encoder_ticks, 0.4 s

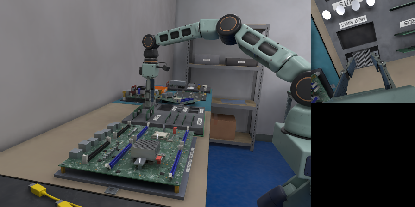R joints 39 54 31 54 -25 77 -13, 618 -272 28, 0 0 -100, 0 100 0, 56. Torso joints 271. Base. Camera 354 792 252, 21 -96 -21, -97 -22 3
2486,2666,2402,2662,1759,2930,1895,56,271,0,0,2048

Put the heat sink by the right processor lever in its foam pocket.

2487,2665,2402,2664,1759,2929,1895,68,271,0,0,2048
